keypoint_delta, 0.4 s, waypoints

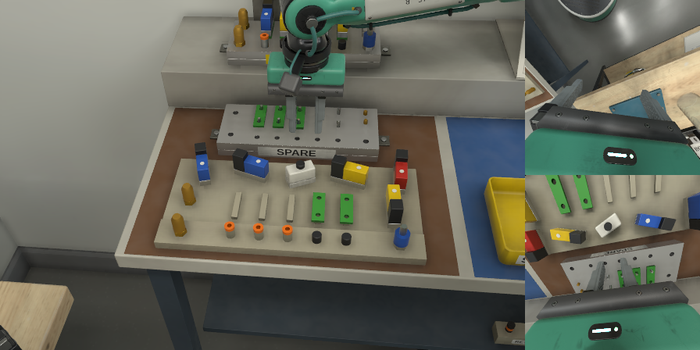R 41 576 670, 0 100 0, -99 0 11, 30. L -243 416 134, 0 100 0, -66 0 -75, 110. Base. Camera 636, -4 72 70, 100 5 0

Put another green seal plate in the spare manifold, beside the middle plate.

R512500372501500500501501499 L500500499500500501500500501 B500500500
